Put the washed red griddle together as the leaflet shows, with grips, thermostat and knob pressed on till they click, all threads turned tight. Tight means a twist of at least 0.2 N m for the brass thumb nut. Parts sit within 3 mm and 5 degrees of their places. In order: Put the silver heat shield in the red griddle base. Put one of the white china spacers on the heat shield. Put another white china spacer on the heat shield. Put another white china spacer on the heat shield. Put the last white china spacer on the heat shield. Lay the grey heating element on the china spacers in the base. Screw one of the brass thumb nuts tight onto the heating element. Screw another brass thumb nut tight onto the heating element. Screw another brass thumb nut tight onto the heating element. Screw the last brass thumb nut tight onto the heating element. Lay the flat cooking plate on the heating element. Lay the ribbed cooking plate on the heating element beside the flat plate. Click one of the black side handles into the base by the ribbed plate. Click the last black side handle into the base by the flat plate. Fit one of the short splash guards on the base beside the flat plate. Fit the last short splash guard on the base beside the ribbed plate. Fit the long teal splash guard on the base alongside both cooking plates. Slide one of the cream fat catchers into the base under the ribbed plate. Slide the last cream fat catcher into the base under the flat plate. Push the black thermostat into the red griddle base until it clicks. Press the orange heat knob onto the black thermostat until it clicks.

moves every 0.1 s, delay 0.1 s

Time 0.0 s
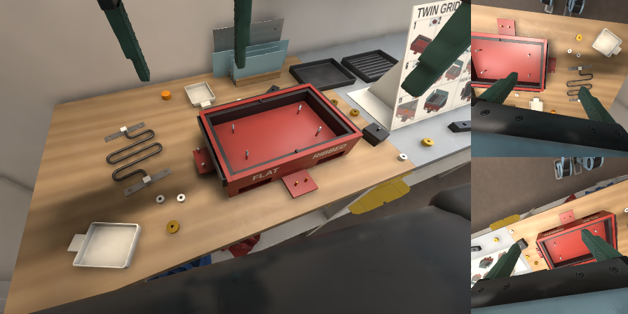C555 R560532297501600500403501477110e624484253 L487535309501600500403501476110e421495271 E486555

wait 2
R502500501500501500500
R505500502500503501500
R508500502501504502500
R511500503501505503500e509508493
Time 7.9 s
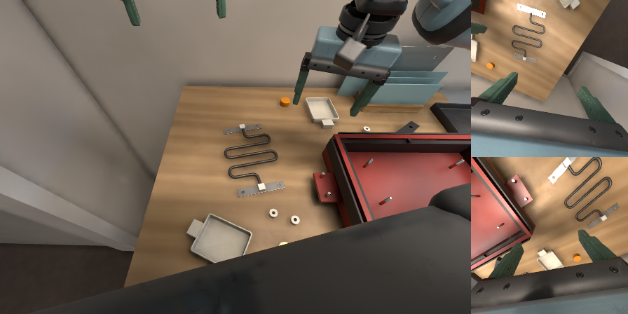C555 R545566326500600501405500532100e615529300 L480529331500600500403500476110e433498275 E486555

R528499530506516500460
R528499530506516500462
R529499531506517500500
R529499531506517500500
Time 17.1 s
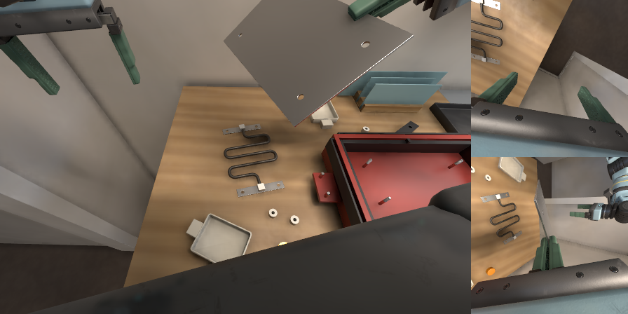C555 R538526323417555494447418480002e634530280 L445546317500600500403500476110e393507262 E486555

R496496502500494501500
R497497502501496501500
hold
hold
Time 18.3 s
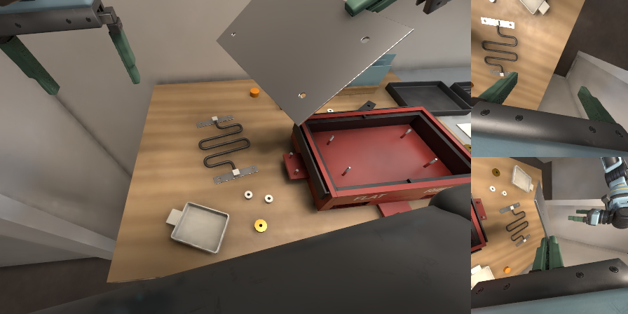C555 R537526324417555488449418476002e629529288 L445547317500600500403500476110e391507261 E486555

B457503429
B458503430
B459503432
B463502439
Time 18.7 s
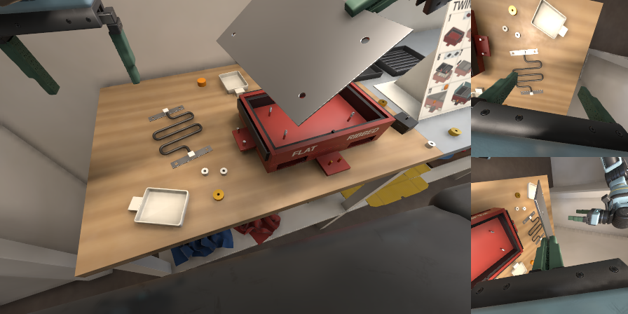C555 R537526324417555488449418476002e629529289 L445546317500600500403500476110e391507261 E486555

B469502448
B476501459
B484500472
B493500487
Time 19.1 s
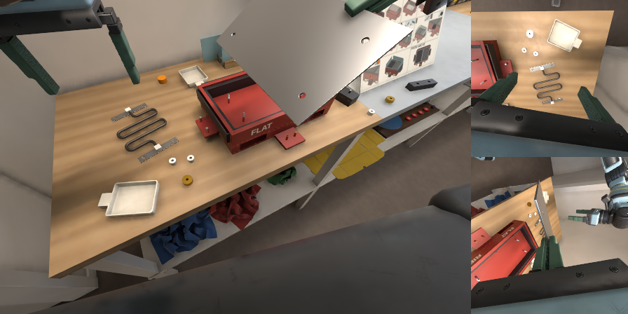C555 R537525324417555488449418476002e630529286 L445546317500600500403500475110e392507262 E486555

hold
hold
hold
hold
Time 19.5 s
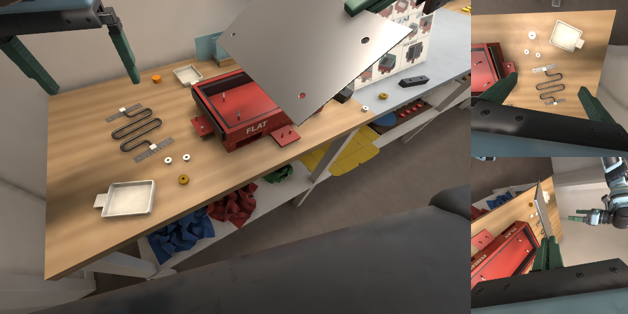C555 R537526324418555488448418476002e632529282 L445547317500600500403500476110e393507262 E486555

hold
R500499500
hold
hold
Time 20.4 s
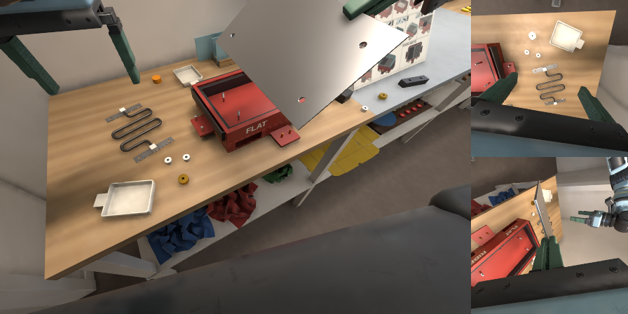C555 R537527324419558490448421468002e631529283 L445546317500600500403500476110e393507262 E486555

R500506505517494496500
R500505505517494496500
R500505506516494496500
R499504507516494496500
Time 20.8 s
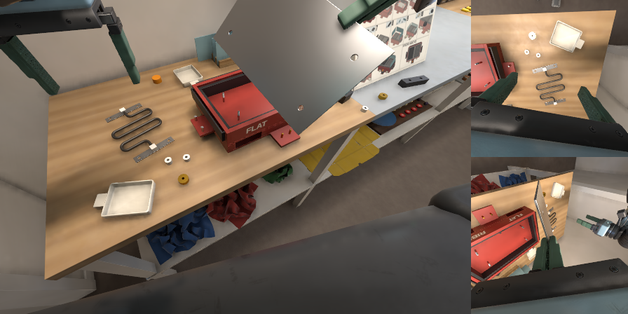C555 R537529326424564497446433449002e631529284 L445546317500600500403500476110e393507262 E486555

R499504508517494496500
R499504508517494496500
R500504509516494496500
R500503510517494496500e499497500
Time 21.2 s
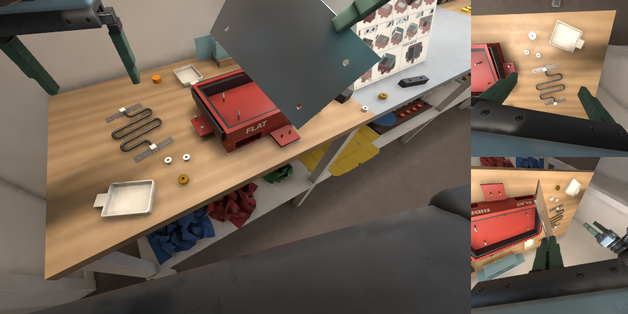C555 R536532329429570508448456427002e630529285 L445546317500600500403500476110e393507262 E486555

R500503511517494496500e500497499
R500503511517494495500
R500503512517494496500
R499503512516494496500
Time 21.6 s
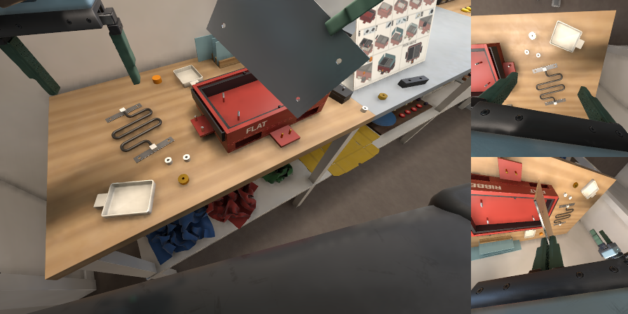C555 R536534334434572520453480414002e630528285 L445547317500600500403500476110e393507262 E486555

R500503512516494496500
R500503512517494496500
R500503513517494496500
R500504513516494496500
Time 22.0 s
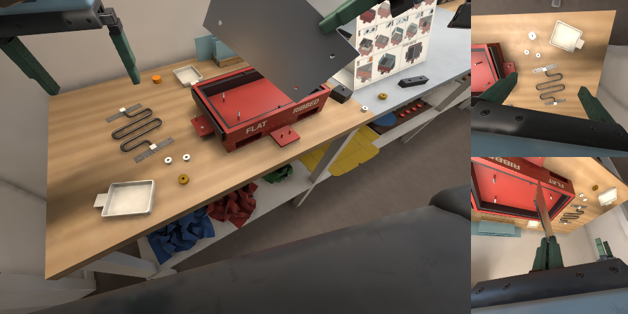C555 R536536339436570532461506408002e630529285 L445547317500600500403500476110e393507262 E486555

R500505513516494496500
R500506513517495496500
R500506513517495496500
R500507513517494496500
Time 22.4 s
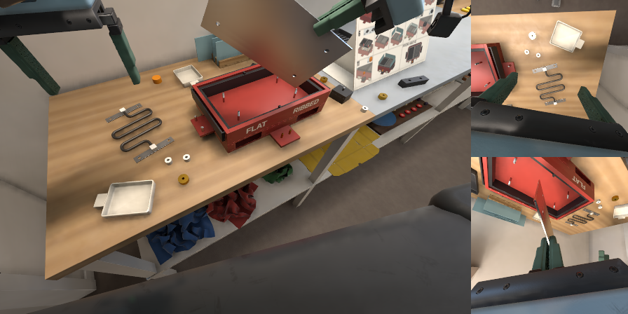C555 R536538345438566543471532410002e631531285 L445547317500600500403500476110e393507262 E486555

R501509513517494496500e503504495
R501511513516494495500e504503495
R500512513516494495500
R500513513517494496500
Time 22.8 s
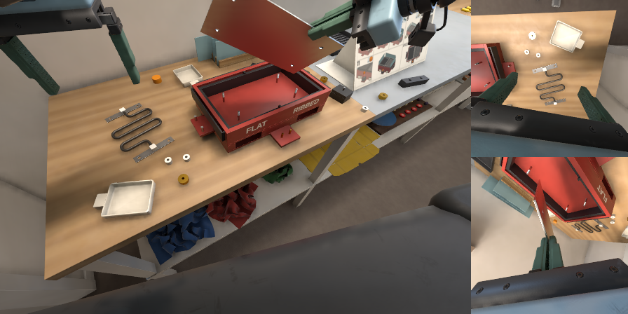C555 R536542351439558553483556419002e632533283 L445547317500600500403500476110e393507262 E486555

R500516512517494496500
R500518512516494496500
R500521513516494496500
R500523514517494496500
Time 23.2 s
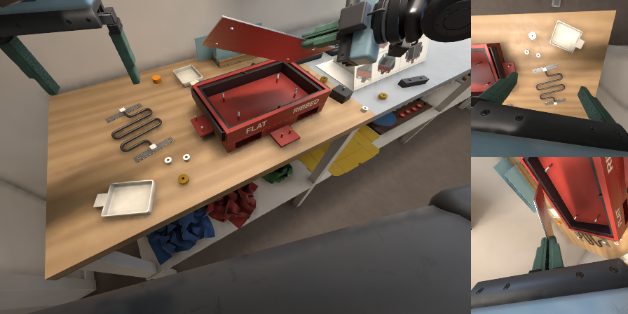C555 R536548356437550560493573432002e633537282 L445547317500600500403500476110e393507262 E486555

R500526514517494496500
R500529514517495496500
R499531513516495496500
R498532512515495496500
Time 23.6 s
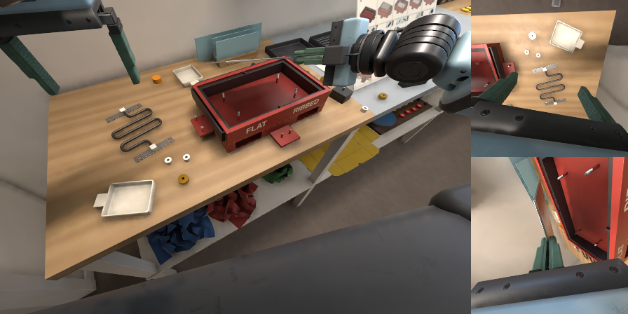C555 R536561363435537566506590456002e634542281 L445547317500600500403500476110e393507262 E486555

R499527510512496497500
R499519506508497498500
R500509503505498499500
hold
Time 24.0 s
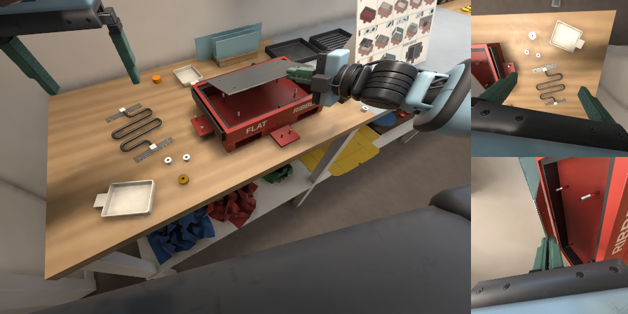C555 R535574367432529567514595473002e632548283 L445547317500600500403500476110e393507262 E486555

hold
R500498500
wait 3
R500498500
hold
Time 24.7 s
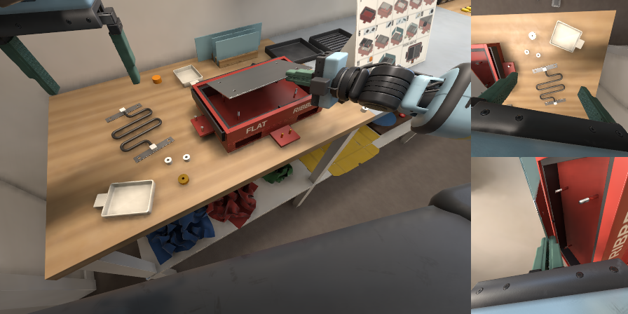C555 R536574367432528567515596475002e632549283 L445547317500600500403500476110e393507262 E486555

hold
hold
R501506499
R502513497
R503515496501501501500
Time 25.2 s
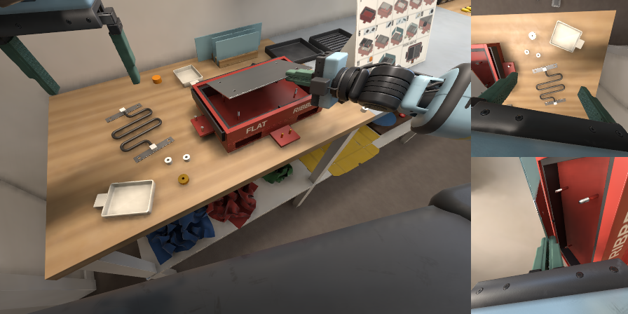C555 R536575367432528567515596474002e632549283 L445547317500600500403500476110e393507262 E486555

R503513497500501500512
R501510499495500497500
R500508501490500495513
R499507502487500493500
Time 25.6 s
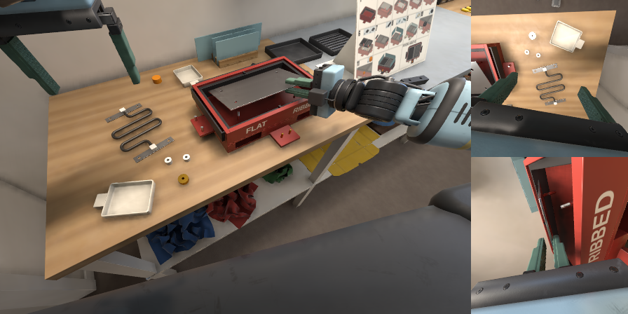C555 R536581366433532567516594472015e632551282 L445547317500600500403500476110e393507262 E486555

R499508502485500491507e490474515
R499507502484500490500
R499507501484500491506
R498508501483499491500
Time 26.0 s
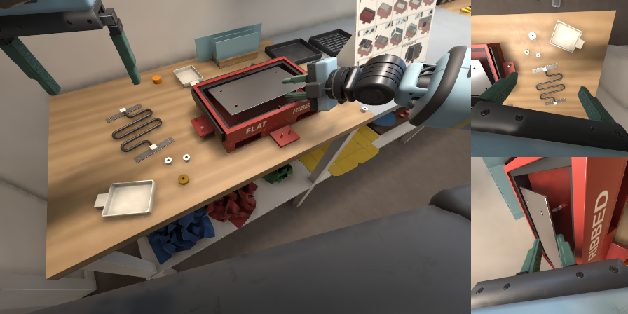C555 R536585367438553558527584452028e629541288 L445547317500600500403500476110e393507262 E486555

R498507502483500491505
R498506502484500491500
R499506501485500492500
R499502501491500495500
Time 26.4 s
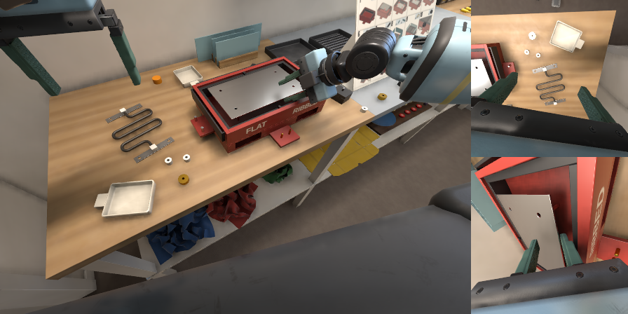C555 R536588368447574542538565434039e622537295 L445547317500600500403500476110e393507262 E486555

R500499500497500498500
R503492495497500498500e501492499
R504486492495500496511
R500486494493501494500
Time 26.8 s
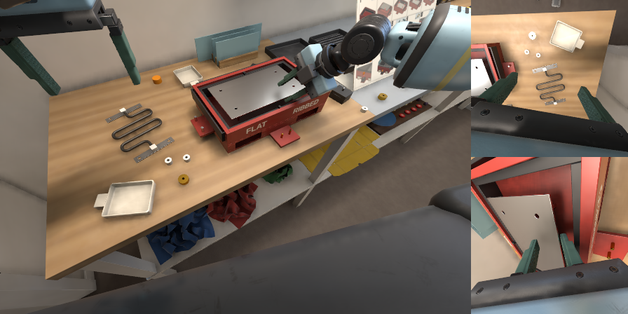C555 R536587367451580534541556428039e619534297 L445547317500600500403500476110e393507262 E486555

R493490499492501491500
R486497504491502488500
R480500508490502486500
R478501509489502485500
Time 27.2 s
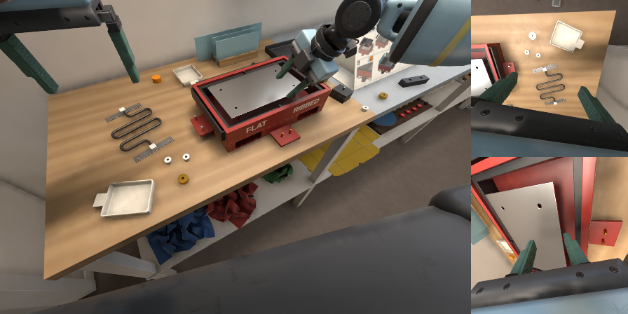C555 R533582366462589524546541421050e612529302 L445546316500600500403500476110e393507262 E486555

R478501509490502484500
R478501508490503484500
R479501507490503485500
R483501506492502488500
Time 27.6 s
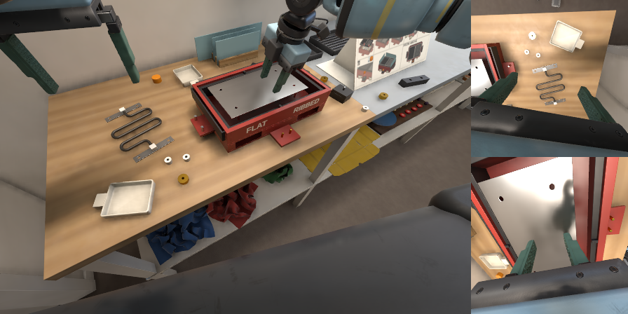C555 R524583370485598510550516415050e588524313 L445546316500600500403500476110e393507262 E486555

R488502505494501491500
R493506503497501494500e474500503
R496509502
R499506501
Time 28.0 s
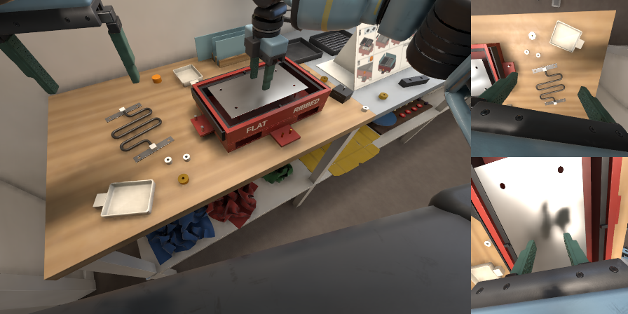C555 R518585372500600500549500413050e570524316 L445546317500600500403500476110e393507262 E486555

hold
hold
R500500500
hold
hold
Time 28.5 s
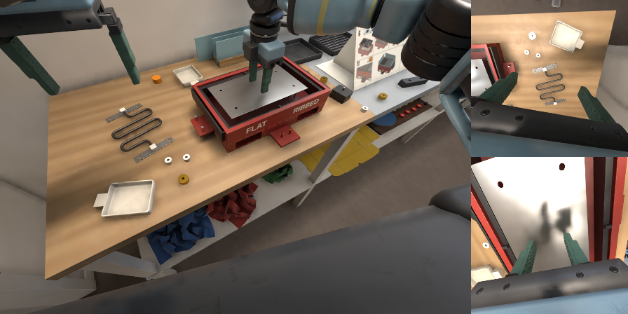C555 R518586372500600500549500413050e570525316 L445547317500600500403500476110e393507262 E486555

R500501500
hold
R500501500
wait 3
R509499505
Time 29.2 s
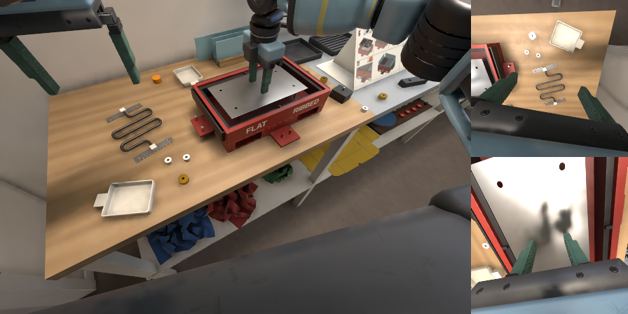C555 R518587372500600500549500413050e570525316 L445547317500600500403500476110e393507262 E486555

R519499511
R525499515
R526500515
R521501511
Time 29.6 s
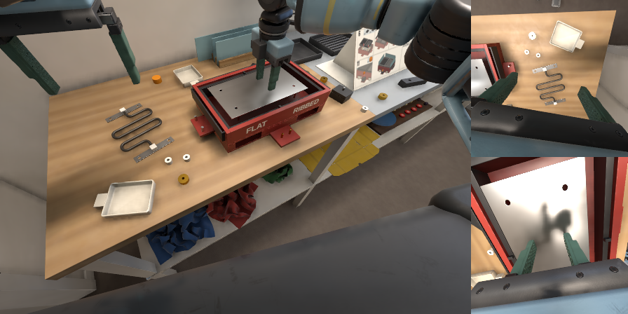C555 R524587376500600500549500413050e572526316 L445547317500600500403500476110e393507262 E486555

R514503508
R507503504
hold
hold
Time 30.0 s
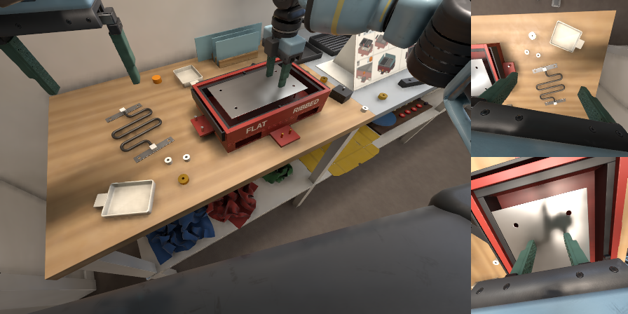C555 R531588380500600500549500413050e574528316 L445547317500600500403500476110e393507262 E486555

hold
hold
R499502500
R499503500
R500503500
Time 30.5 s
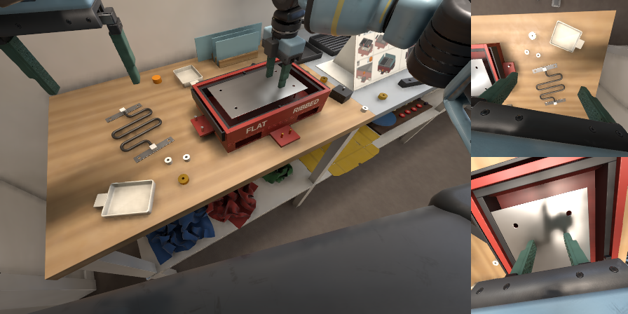C555 R531588380500600500549500413050e574528316 L445547317500600500403500476110e393507262 E486555

R501503500
R502503498
R503503497
R503504497
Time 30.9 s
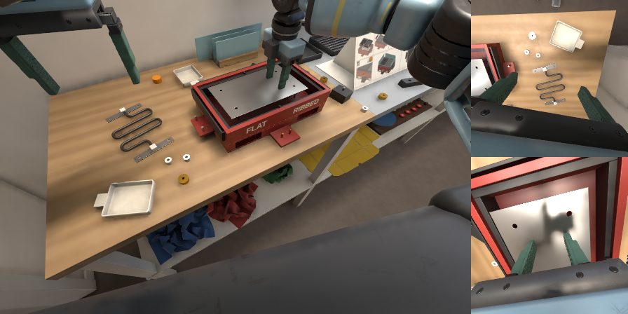C555 R531589380500600500549500413050e575528316 L445547317500600500403500476110e393507262 E486555

R504503497
R504503497
R504503497
R504504497500500500500
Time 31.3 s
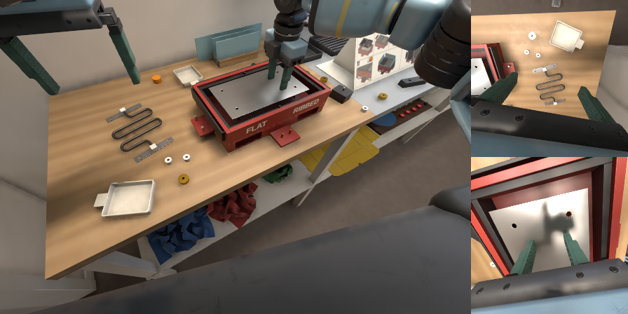C555 R532589379500600500549500413050e577528316 L445547317500600500403500476110e393507262 E486555

R504504497
R504504496
R504504497
hold
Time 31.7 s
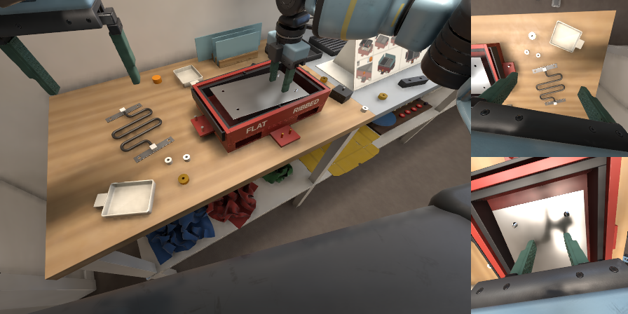C555 R534590377500600500549500413050e579528315 L445547317500600500403500476110e393507262 E486555

R500499500
hold
hold
R493496496
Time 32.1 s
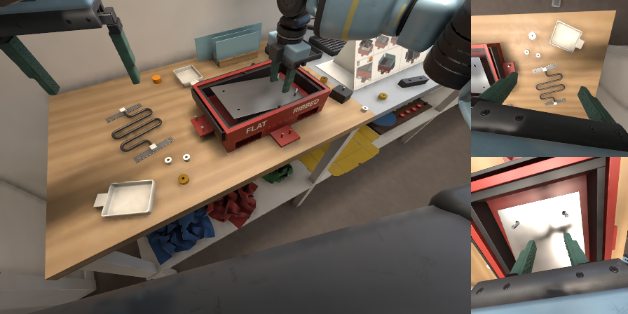C555 R534590377500600500549500413050e580528315 L445547317500600500403500476110e393507262 E486555

R484492491
R470494484
R460498478
R456500476e480494502 Le500500500
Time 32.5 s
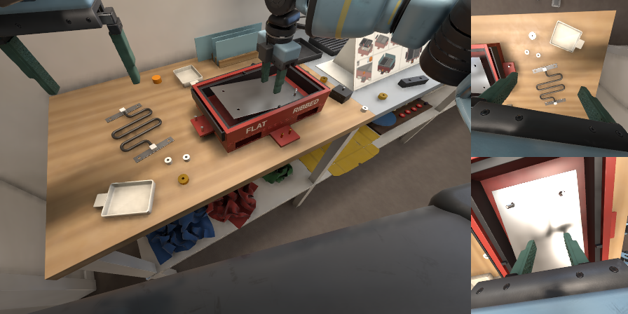C555 R524587372500600500549500413050e578527316 L445547317500600500403500476110e393507262 E486555

R456501476e477495502
R465502481e481497501
R477504487
R489503494
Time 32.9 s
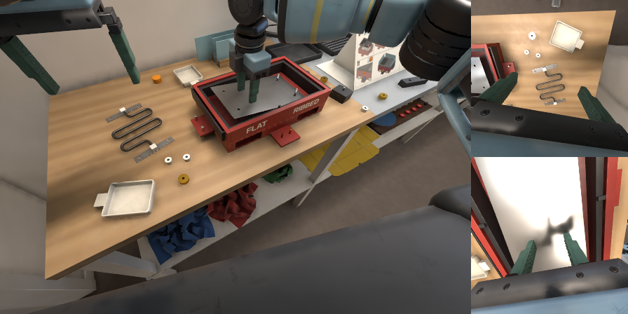C555 R508588363500600501549500413050e569525316 L445547317500600500403500476110e393507262 E486555

R496503498
hold
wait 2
R501501500
R501502500
